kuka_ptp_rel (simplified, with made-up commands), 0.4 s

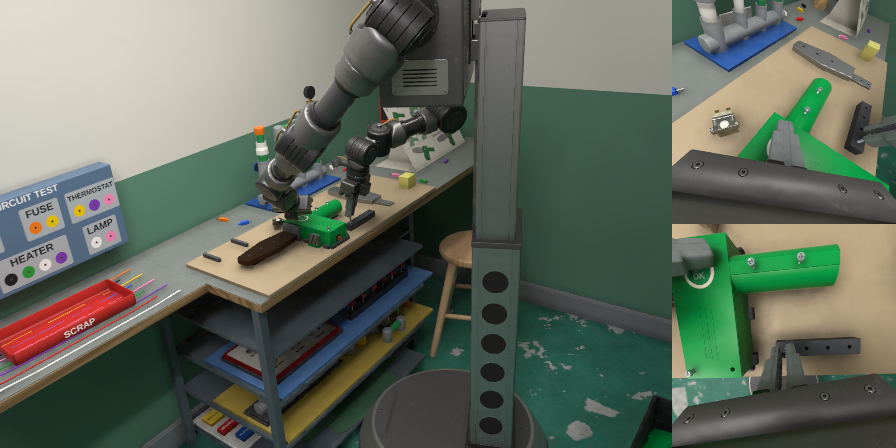R joints -7 26 -35 109 -22 -77 77, 324 -215 68, 25 -5 -97, -24 -97 -1, 8. L joints 43 -10 -88 32 -26 16 28, 468 -184 79, 2 -80 -60, -100 -2 -1, 0. Torso joints 945. Base. Camera -134 1411 797, 27 -87 -41, -96 -26 -8

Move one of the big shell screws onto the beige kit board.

R: PTP_REL {A1 1.13, A2 0.90, A3 -2.74, A4 -1.50, A5 2.08, A6 1.35, A7 0.46}
R: GRIP(0.0)
L: PTP_REL {A1 0.02, A2 -0.08, A3 -0.04, A4 -0.18, A5 0.00, A6 0.11, A7 0.00}
